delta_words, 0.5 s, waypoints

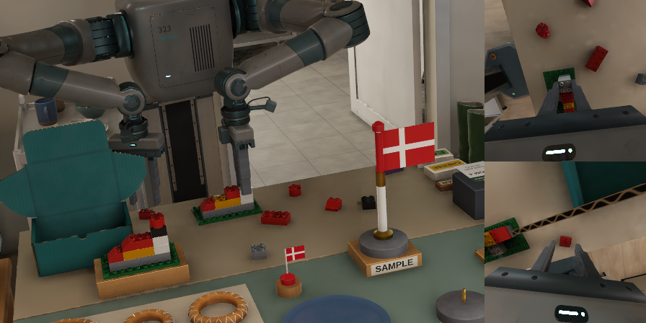R -323 783 1825, -1 100 -1, -98 -1 22, 50. L -75 767 1807, 0 100 -1, 25 -1 -97, 30. Base. Camera 832, -4 36 93, 99 10 0

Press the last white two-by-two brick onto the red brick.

R down 1 near 2 tipaway 0 L down 2 away 1 tipaway 0 close 30 B500500500
